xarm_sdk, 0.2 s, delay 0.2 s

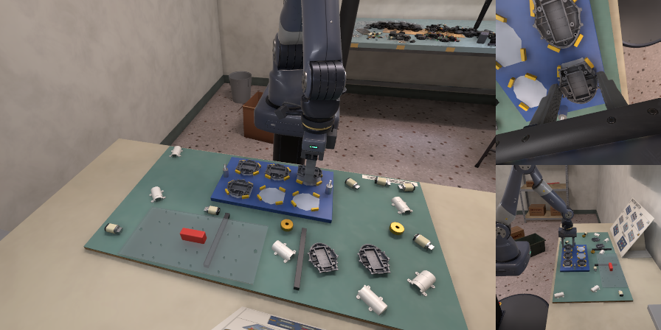R 421 109 52, 0 1 -100, -100 -1 0, 53. Base. Camera 938 105 476, -74 -22 -63, -27 96 -3
arm.set_servo_cartesian([421.4, 109.3, 51.5, 179.9, 0.4, -89.7])
arm.set_gripper_position(412)
base.move(0.0, 0.0, 0.0)

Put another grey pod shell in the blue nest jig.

arm.set_servo_cartesian([421.8, 109.8, 49.2, 180.0, 0.4, -90.2])
arm.set_gripper_position(336)
